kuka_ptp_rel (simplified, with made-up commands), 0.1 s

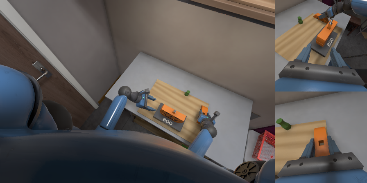R joints 33 -12 89 27 -33 143, 465 -395 42, 73 -17 -66, -22 -97 1, 42. L joints -10 -11 110 50 -81 109, 386 -11 169, 11 -79 -61, -99 -15 0, 64. Torso joints 753. Base. Camera 91 17 899, 44 12 -89, 26 -96 0

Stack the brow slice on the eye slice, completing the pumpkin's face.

R: PTP_REL {A1 0.00, A2 -0.07, A3 0.25, A4 -0.12, A5 -0.17, A6 0.15}
R: GRIP(32.3)
